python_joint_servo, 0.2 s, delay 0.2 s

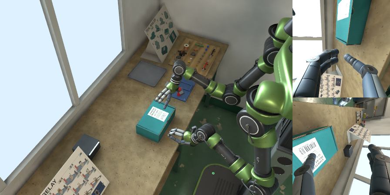R joints -7 14 101 20 -107 -64, 566 -12 1002, 18 85 -49, 11 48 87, 126, tips 0 -75 146, 12 74 147, -12 74 147. L joints -24 -29 129 -10 -77 22, 437 134 944, 91 -4 -41, -40 2 -91, 13, tips 0 16 145, 12 -14 147, -12 -14 146. Torso joints 677. Base. Camera 177 979 2243, 30 -60 -75, -90 -44 0
right.servo_j([-0.118, 0.247, 1.760, 0.352, -1.871, -1.111])
right.gripper.move(0.126)
right.move_thumb(0.000, -0.075, 0.146)
right.move_index(0.012, 0.074, 0.147)
right.move_middle(-0.012, 0.074, 0.147)
left.servo_j([-0.418, -0.499, 2.260, -0.169, -1.336, 0.382])
left.gripper.move(0.013)
left.move_thumb(0.000, 0.016, 0.145)
left.move_index(0.012, -0.014, 0.147)
left.move_middle(-0.012, -0.014, 0.146)
torso.move(0.677)
base.move(0.000, 0.000, 0.000)

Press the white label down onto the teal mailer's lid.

right.servo_j([-0.047, 0.105, 1.994, 0.336, -1.804, -0.997])
left.servo_j([-0.232, -0.522, 2.349, -0.087, -1.378, 0.190])
left.gripper.move(0.064)
left.move_thumb(0.000, 0.041, 0.145)
left.move_index(0.012, -0.041, 0.147)
left.move_middle(-0.012, -0.041, 0.146)
